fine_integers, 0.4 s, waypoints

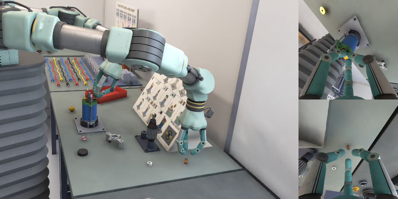R 531 -475 857, -5 0 -100, -49 -87 3, 21, tips 0 -19 147, 16 10 147, -16 9 146. L 431 -64 941, -41 17 -89, 82 -36 -45, 6, tips 0 6 146, 12 -6 147, -12 -6 147. Base. Camera -199 -1061 1378, 63 69 -36, 76 -65 8
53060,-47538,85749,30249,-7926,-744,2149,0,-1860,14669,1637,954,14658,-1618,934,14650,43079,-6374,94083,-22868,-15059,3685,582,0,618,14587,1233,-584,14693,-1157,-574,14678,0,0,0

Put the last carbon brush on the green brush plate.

53068,-47539,85749,30246,-7923,-744,2145,0,-1869,14669,1614,997,14663,-1612,882,14684,43121,-6353,93389,-22796,-15153,3712,0,0,450,14519,607,-401,14481,-497,-455,14391,-2,-7,-2
